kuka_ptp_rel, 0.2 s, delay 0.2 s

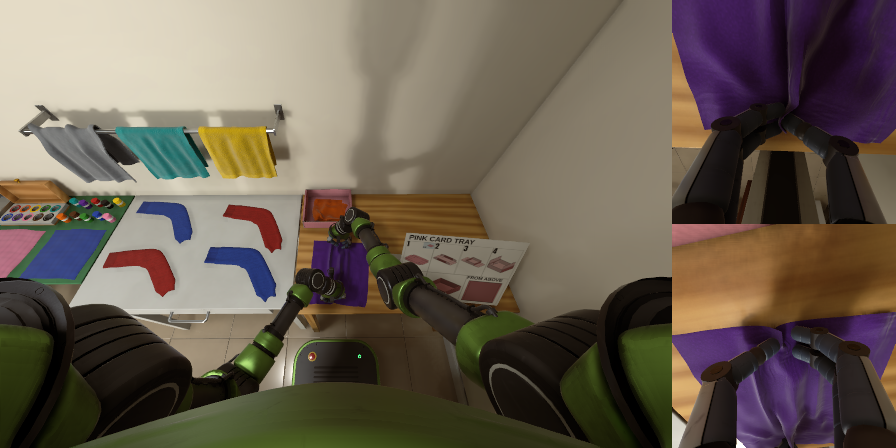R joints -16 27 45 40 -63 94, 584 -18 14, 0 -4 -100, -8 -100 4, 12, tips 0 -13 142, 12 16 144, -12 16 144. L joints -28 -12 94 39 -67 105, 340 13 15, 1 0 -100, -4 -100 0, 0, tips 0 6 142, 12 -7 145, -12 -8 145. Torso joints 738. Base. Head 0 57. Camera 102 0 950, 54 0 -84, 0 -100 0

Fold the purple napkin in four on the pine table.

R: PTP_REL {A1 0.00, A2 0.05, A3 -0.10, A4 0.01, A5 0.02, A6 -0.02}
R: GRIP(35.7)
R: SET_thumb({thumb_x 0.0, thumb_y -5.0, thumb_z 1.1})
R: SET_index({index_x 0.0, index_y 4.0, index_z 0.6})
R: SET_middle({middle_x 0.0, middle_y 2.3, middle_z 0.6})
